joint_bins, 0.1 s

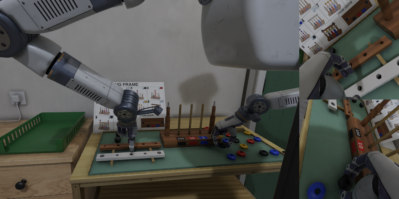R joints 21 50 -72 110 34 -35 4, 347 -116 46, 0 -1 -100, 49 87 -1, 26, tips 15 27 124, 24 69 125, 6 67 125, -10 40 61, -21 40 56. L joints 31 71 -95 123 -13 -53 100, 328 287 77, 0 0 -100, -100 0 0, 46, tips 15 -16 124, 24 -77 125, 7 -77 125, -10 -40 66, -22 -39 60. Torso joints 876. Base. Camera -254 295 411, 96 -13 -25, -13 -99 2

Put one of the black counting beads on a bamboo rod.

132 127 132 138 130 115 133 29 128 128 128 128 128 128 128 128 128 128 128 128 128 128 128 128 128 128 128 128 128 128 122 128 128 128 128 128 128 128 128 128 128 128 128 128 128 128 128 128 128 128
